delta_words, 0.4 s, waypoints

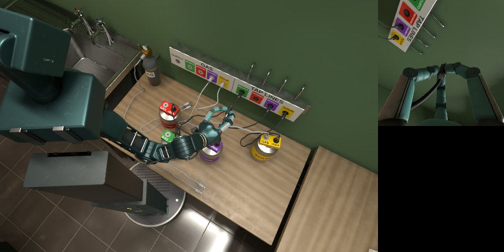R 133 767 392, 68 2 74, -15 -97 17, 12, tips 0 -12 150, 15 9 151, -11 7 150. Base. Camera 1293, -2 91 41, 100 2 0

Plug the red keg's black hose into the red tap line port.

R right 21 down 1 away 15 ccw 1 open 14t500527482i465480470m534480470 B500500500
